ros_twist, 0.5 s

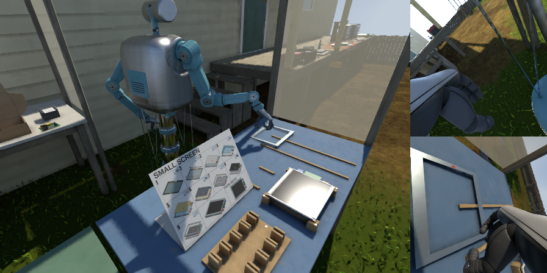R 259 -605 924, -35 1 -94, 43 -89 -17, 22, tips 16 21 106, 17 72 107, 7 44 74. L 90 256 733, 0 0 -100, -98 21 0, 40, tips 15 -19 125, 21 -75 125, 4 -75 126. Base. Camera -843 -1042 1552, 67 55 -50, 62 -79 -4

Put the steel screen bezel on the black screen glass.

right_twist: {linear: {x: 0.100, y: 0.057, z: -0.018}, angular: {x: -0.13, y: -0.47, z: -0.54}}
right_gripper: {position: 0.022}
right_thumb: {thumb_x: 0.000, thumb_y: 0.000, thumb_z: 0.000}
right_index: {index_x: 0.000, index_y: 0.000, index_z: 0.000}
right_middle: {middle_x: 0.000, middle_y: 0.000, middle_z: 0.000}
left_twist: {linear: {x: 0.000, y: 0.000, z: 0.000}, angular: {x: 0.00, y: 0.00, z: 0.00}}
left_gripper: {position: 0.041}
left_thumb: {thumb_x: 0.000, thumb_y: 0.000, thumb_z: 0.000}
left_index: {index_x: 0.000, index_y: 0.000, index_z: 0.000}
left_middle: {middle_x: 0.000, middle_y: 0.000, middle_z: 0.000}
cmd_vel: {linear: {x: 0.000, y: 0.000}, angular: {z: 0.000}}
